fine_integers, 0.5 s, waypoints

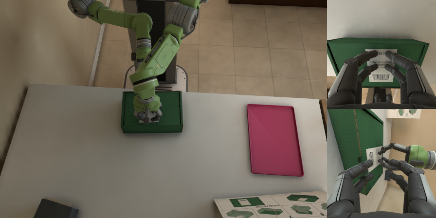R 396 21 993, 92 12 -37, 37 5 93, 37, tips 19 -27 147, 18 27 146, -18 27 147, -18 -27 147. L 507 37 955, 1 0 -100, 7 -100 0, 16, tips 19 16 146, 18 -16 146, -18 -16 147, -18 16 146. Base. Camera 939 131 1932, -43 -4 -90, -6 100 -1
39588,2126,99278,13999,16037,10816,3711,1855,-2652,14653,1842,2659,14646,-1842,2651,14681,-1842,-2656,14651,50651,3685,95481,31394,1105,216,1602,1851,1583,14626,1842,-1619,14618,-1842,-1595,14662,-1842,1615,14645,0,0,0

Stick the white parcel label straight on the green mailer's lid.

36794,812,99316,14012,16047,10798,3728,1854,-2659,14650,1842,2609,14636,-1842,2663,14675,-1842,-2599,14647,50522,3690,94616,31392,1102,-39,1549,1855,1609,14661,1842,-1524,14712,-1842,-1567,14677,-1842,1593,14636,5,-11,-2
